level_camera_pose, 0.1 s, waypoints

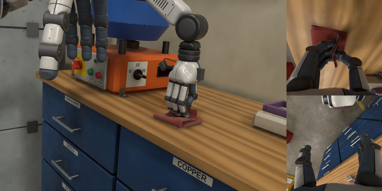R -87 58 385, 0 100 0, 9 0 100, 126, tips 0 -75 145, 23 74 147, 0 74 147, -23 74 147. L 138 248 814, 3 100 2, 73 -4 69, 0, tips 0 5 142, 23 -7 145, 0 -12 147, -23 -6 146. Camera 1178, 3 26 97, 100 -10 0
R478515346500600500509500600126t500500500i500500500m500500500r500500500 L534562453503600502573496569000t500500500i500500500m500500500r500500500

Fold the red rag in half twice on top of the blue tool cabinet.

R478514346 L534562453503600503573496569005t500517503i500499501m500504499r500498501
